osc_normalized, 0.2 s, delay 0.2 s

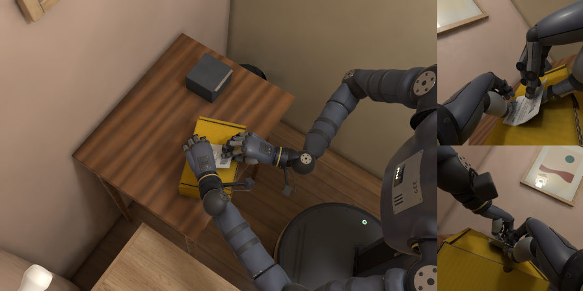R 537 -93 106, 82 5 -57, 58 -10 81, 3, tips 16 36 124, 21 52 126, 4 56 125, -12 51 122, -28 53 109. L 619 -104 95, 30 -54 -78, -38 69 -62, 7, tips 16 -38 123, 21 -60 125, 4 -60 125, -12 -61 122, -28 -63 110. Base. Camera 493 411 1264, 6 -41 -91, -98 -21 3

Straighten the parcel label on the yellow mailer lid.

[0.000, 0.000, 0.000, 0.000, 0.000, 0.000, 0.42, -0.007, -0.017, -0.005, 0.000, 0.021, 0.001, 0.000, 0.000, 0.000, 0.000, -0.005, -0.006, 0.005, 0.019, 0.001, 0.000, 0.000, 0.000, 0.000, 0.000, 0.000, 0.54, -0.001, 0.010, 0.001, 0.000, 0.000, 0.000, 0.000, 0.000, 0.000, 0.000, 0.000, 0.000, 0.000, 0.000, 0.000, 0.000, 0.000, 0.000]
